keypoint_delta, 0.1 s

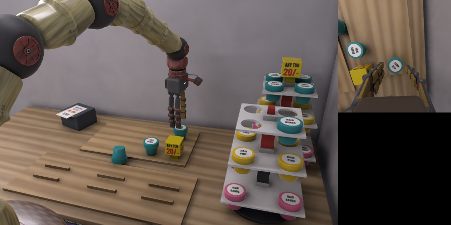R 20 515 1014, 1 100 0, 41 -1 91, 68. Base. Camera 618, -2 43 90, 100 4 0

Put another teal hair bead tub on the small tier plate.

R501505500499500501499499501 B500500500
